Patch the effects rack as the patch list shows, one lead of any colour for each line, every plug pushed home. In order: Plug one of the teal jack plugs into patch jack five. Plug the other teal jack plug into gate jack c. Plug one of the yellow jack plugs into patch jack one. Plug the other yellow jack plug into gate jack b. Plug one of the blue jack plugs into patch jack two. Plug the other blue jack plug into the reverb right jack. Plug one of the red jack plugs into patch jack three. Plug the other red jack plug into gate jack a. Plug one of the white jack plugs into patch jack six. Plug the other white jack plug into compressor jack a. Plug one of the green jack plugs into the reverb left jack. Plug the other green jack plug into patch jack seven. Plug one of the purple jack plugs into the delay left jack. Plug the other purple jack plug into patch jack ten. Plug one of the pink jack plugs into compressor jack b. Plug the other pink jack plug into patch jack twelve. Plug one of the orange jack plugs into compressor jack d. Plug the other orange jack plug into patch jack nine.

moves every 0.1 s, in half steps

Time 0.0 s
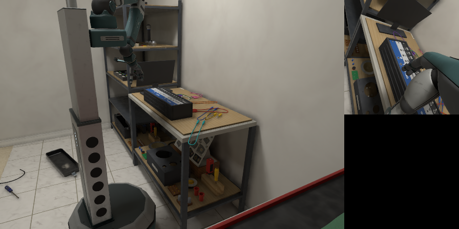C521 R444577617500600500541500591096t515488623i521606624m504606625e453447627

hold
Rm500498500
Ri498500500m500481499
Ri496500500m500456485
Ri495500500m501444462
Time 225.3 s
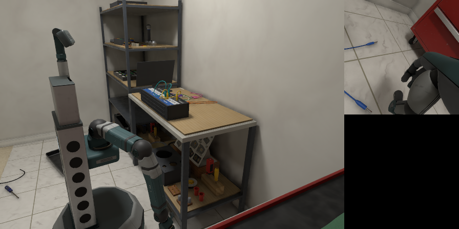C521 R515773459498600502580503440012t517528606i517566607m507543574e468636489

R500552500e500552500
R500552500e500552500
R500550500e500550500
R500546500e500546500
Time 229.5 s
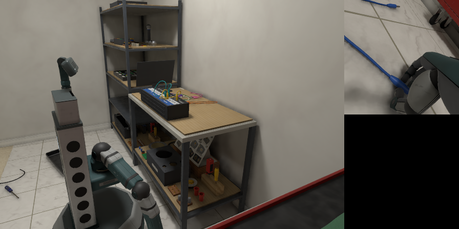C521 R515834458499600502579502439004t517533607i518562608m507543574e463699493

Ri500495501
hold
Rt500498499i500499499
Rt501501498i501498498m500500498
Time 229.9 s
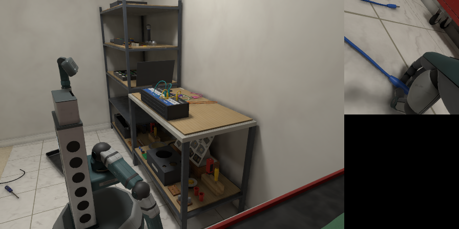C521 R515834458499600502579502439004t517533607i518560608m507543574e463699493

Rt501503497i501496497m500500497
Rm500500497
Rt500504498i500496499m500500497
Rm500500497
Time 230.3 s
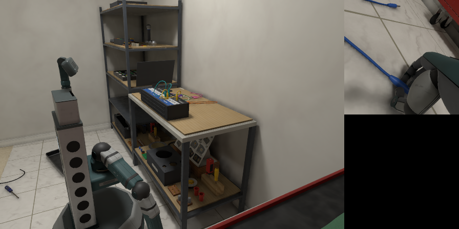C521 R515834458499600502579502439002t518534605i518559606m507543571e463699493

Rm500500497
Rt501504499i501496499m500500497
R497496501t501505498i501495498m500500497
R497486503i501494498m500500497
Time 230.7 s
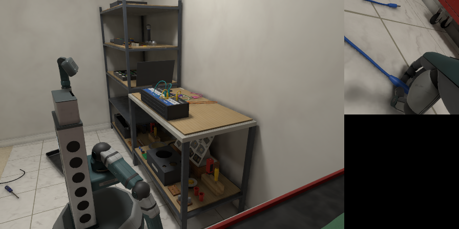C521 R514834459498600502579503439002t518534605i519558607m507543567e464699493

R500478500t500506498m500500497
R500474500i501494498m500500497
R500470500
R500468500
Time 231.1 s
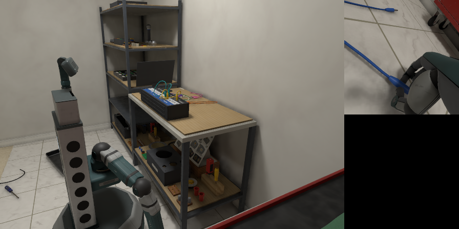C521 R514828459498600502579502439001t518534606i519558607m507543564e465693491

R500478500t501507497m500501499
hold
hold
hold
R500498500
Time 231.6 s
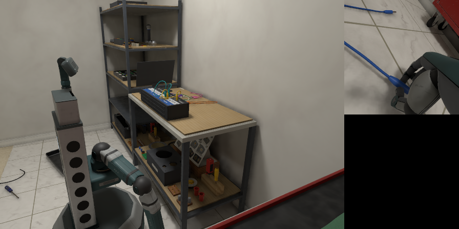C521 R514826459498600502579503439002t518535606i519558607m507544563e466690491

R500494500
R500488500e500488500
R500480500e500480500
R500472500e500474500
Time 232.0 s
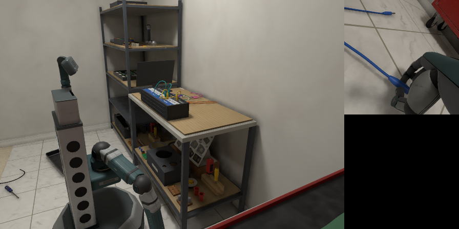C521 R514823459498600502579503439002t518535606i519558607m507544563e466687491

R500468500e500468500
R500460500e500462500
R500454500e500454500
R500448500e500448500
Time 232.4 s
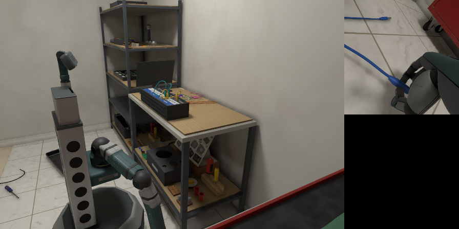C521 R514815459498600502579503439002t518535606i519558607m507544563e466679491

R500444500e503444499
R500446500e503446499
R500454500e500454500
R500456500e500456500
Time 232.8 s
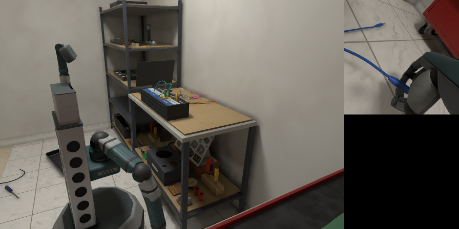C521 R514805459498600502579503439002t518535606i519558607m507544563e466668490

R502454501e500456500
R502454501e500454500
R500458500e500458500
R500460500e500462500
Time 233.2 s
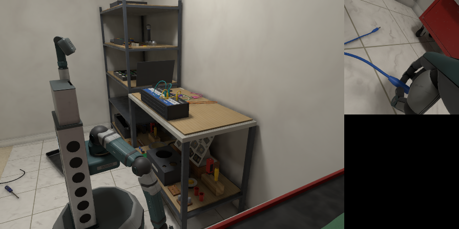C521 R514796459498600502579503439002t518535606i519558607m507544563e466659490

R500458500e500458500
R500458500e500458500
R500458500e500458500
R500458500e500458500
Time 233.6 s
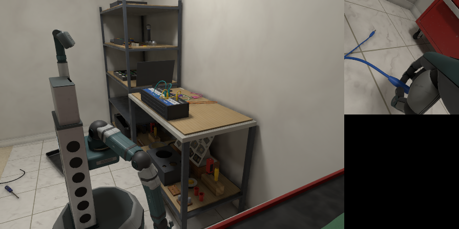C521 R514787459498600502579503439002t518535606i519558607m507544563e466651490

R500458500e500458500
R500458500e500460500
R500454500e500454500
R499456502e500456500
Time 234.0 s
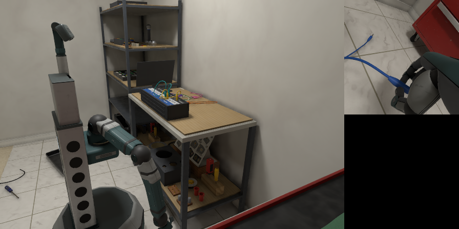C521 R514778459498600502579503439002t518535606i519558607m507544563e466642490

R499456502e500458500
R500454500e500456500
R502454501e500456500
R502458501e500458500
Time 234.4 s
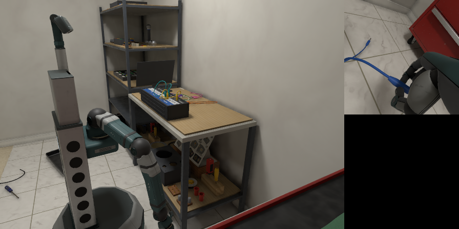C521 R514769459498600502579503439002t518535606i519558607m507544563e466633490

R500460500e500460500
R500458500e500458500
R500454500e500456500
R500454500e500454500
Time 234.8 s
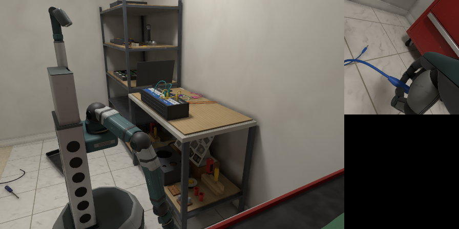C521 R514760459498600502579503439002t518535606i519558607m507544563e466624490

R500456500e500456500
R499458502e500458500
R501456503e500456500
R502456501e500456500
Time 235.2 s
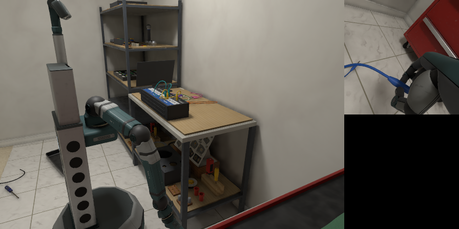C521 R514751459498600502579503439002t518535606i519558607m507544563e466615490

R500458500e500458500
R500460500e500460500
R500460500e500460500
R500462500e500462500
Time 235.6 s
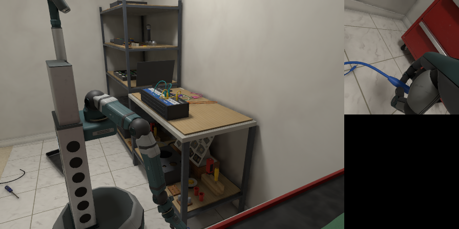C521 R514744459498600502579503439002t518535606i519558607m507544563e466607490

R500460500e500462500
R500458500e500458500
R500458500e500458500
R500460500e500460500
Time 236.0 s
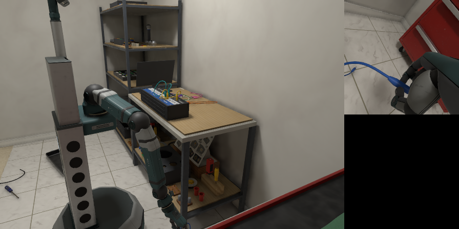C521 R514735459498600502579503439002t518535606i519558607m507544563e466598490

R500462500e499464502
R500466500e497468503
R500472500e497474503
R499480502
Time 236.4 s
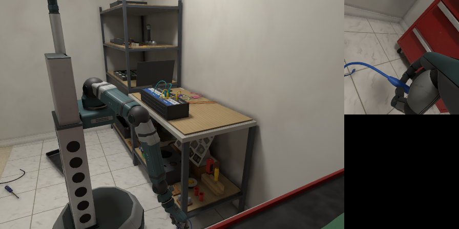C521 R514728458498600502579503439002t518535606i519558607m507544563e466592491

R499488502t501506498i501493497m500501500
hold
hold
hold
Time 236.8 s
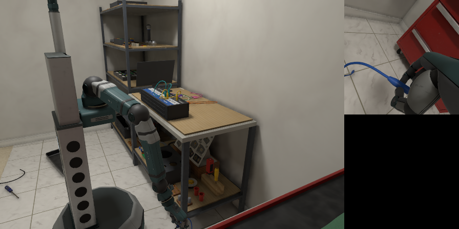C521 R514726459498600502579503439002t518534606i518558608m507545563e466590491

R502498501
R502494501e499494502
R500484500e499484502
R500472500e500472500
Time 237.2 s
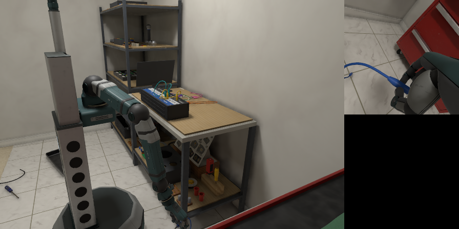C521 R514725459498600502579503439002t518534606i518558608m507545563e466589491

R500460500e503460499
R500450500e503450499
R500450500e502448501
R500454500e500454500
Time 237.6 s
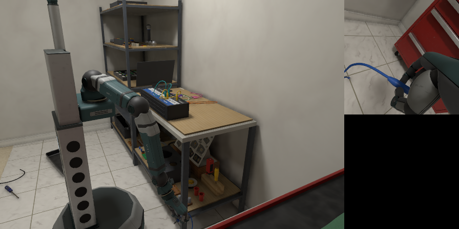C521 R514717459498600502579503439002t518534606i518558608m507545563e466579490

R501458503e500458500
R502456501e500456500
R500456500e500456500
R500454500e500454500
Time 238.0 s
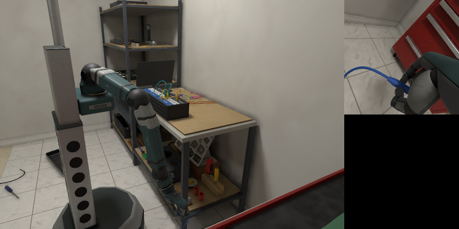C521 R514707459498600502579503439002t518534606i518558608m507545563e466571490

R500456500e500456500
R502460501e500460500
R499464502e500464500
R499462502e500462500
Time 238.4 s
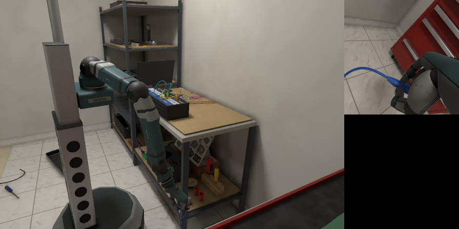C521 R514699459498600502579503439002t518534606i518558608m507545563e466562490

R500458500e500460500
R500456500e500458500
R500456500e500456500
R500462500e499462502
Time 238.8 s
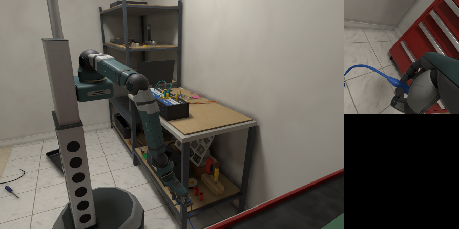C521 R514690459498600502579503439002t518534606i518558608m507545563e466553490

R502472501e497474503
R501484503
hold
hold
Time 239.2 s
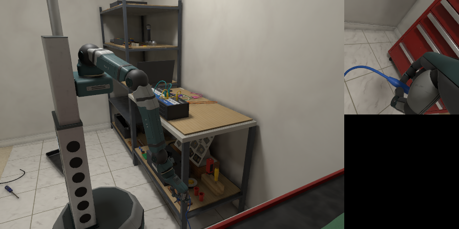C521 R514686459498600502579503439002t518534606i518558608m507545563e466550491

hold
R500498500
hold
hold
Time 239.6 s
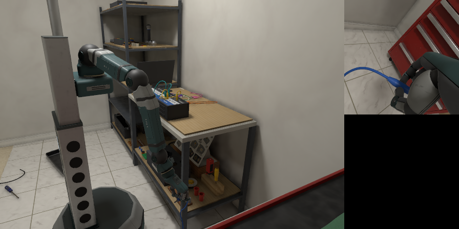C521 R514686459498600502579503439002t518534606i518558608m507545563e466550491

hold
hold
hold
hold
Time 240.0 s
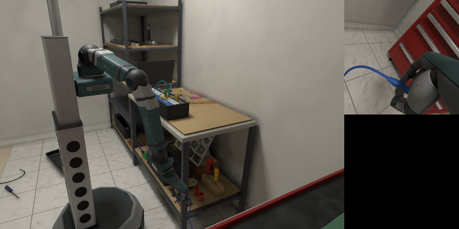C521 R514686459498600502579503439002t518534606i518558608m507545563e466550491

hold
hold
hold
hold
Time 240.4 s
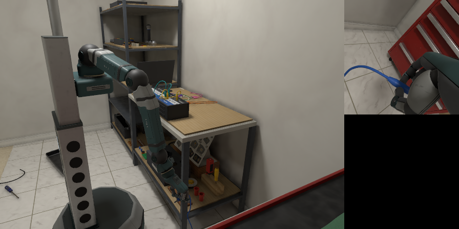C521 R514686459498600502579503439002t518534606i518558608m507545563e466550491

hold
hold
hold
hold
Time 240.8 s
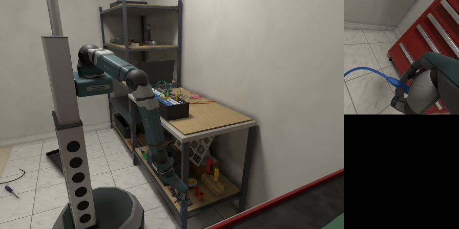C521 R514686459498600502579503439002t518534606i518558608m507545563e466550491

hold
hold
hold
hold
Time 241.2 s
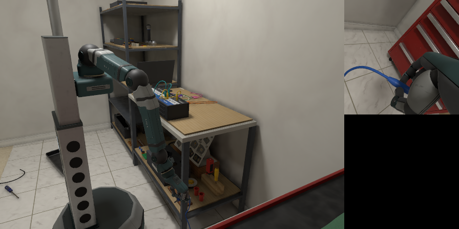C521 R514686459498600502579503439002t518534606i518558608m507545563e466550491

hold
hold
hold
hold
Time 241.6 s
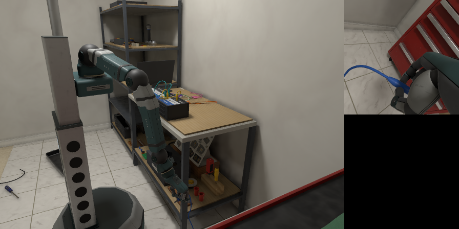C521 R514686459498600502579503439002t518534606i518558608m507545563e466550491

hold
hold
hold
hold
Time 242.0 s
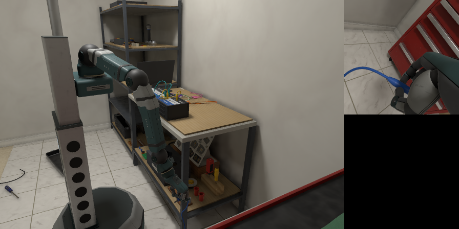C521 R514686459498600502579503439002t518534606i518558608m507545563e466550491

hold
hold
hold
hold
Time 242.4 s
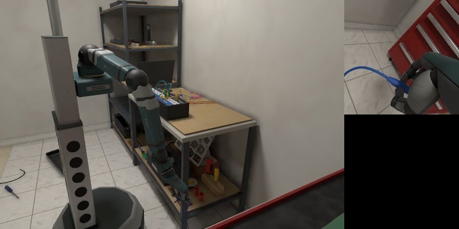C521 R514686459498600502579503439002t518534606i518558608m507545563e466550491

hold
hold
R492472506501500503500
R483444513503500505500
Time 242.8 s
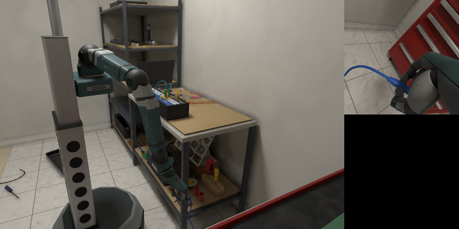C521 R513684459498600502579503439002t518534606i518558608m507545563e466548490

R478428516504500506500
R477428518506500508500
R477426518506500508500
R477424518506500508500
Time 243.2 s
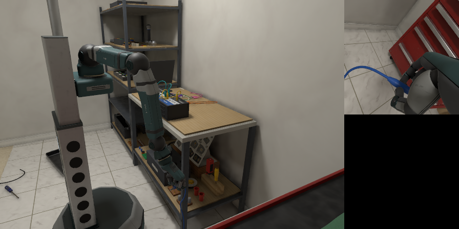C521 R509670462493600505579509439002t518534606i518558608m507545563e468530489

R477424520506500508500
R477422520506500508500
R476420522506500508500
R476418524508500509500
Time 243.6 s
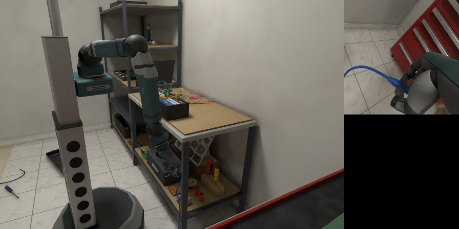C521 R503654467488599509579515440002t518534606i518558608m507545563e467512490

R474416527508498509500
R475416532508496509500
R477418539507496511500
R477420545507494511500
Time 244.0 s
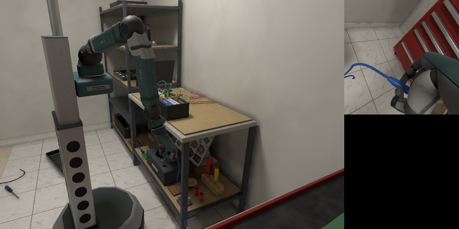C521 R498637473482598513579522442002t518534606i518558608m507545563e463494494

R477422551507494511500
R480424557507492511500
R482426563507490511500
R484430570507488511500
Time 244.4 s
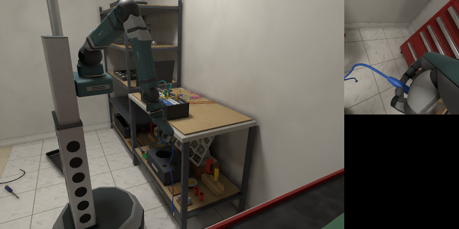C521 R493621484475595516580530448002t518534606i518558608m507545563e458478503

R486434575507486511500
R487438580507484511500
R488440582507482511500
R488440584507480511500
